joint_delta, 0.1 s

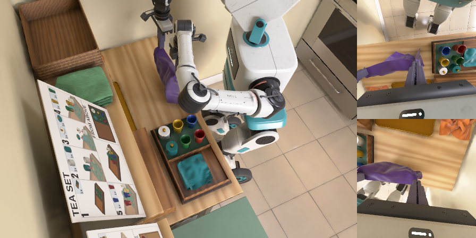R joints 116 46 -99 109 108 -91 40, 429 -192 231, 5 3 -100, 37 -93 -1, 2. L joints 112 11 -90 102 -71 91 114, 358 -16 230, 5 2 -100, -37 93 0, 2. Torso joints 282. Base. Camera 437 776 1230, -5 -49 -87, -100 7 3

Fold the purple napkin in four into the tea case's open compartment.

R518503514503520479511498 L517502518499520516498503 B500500500
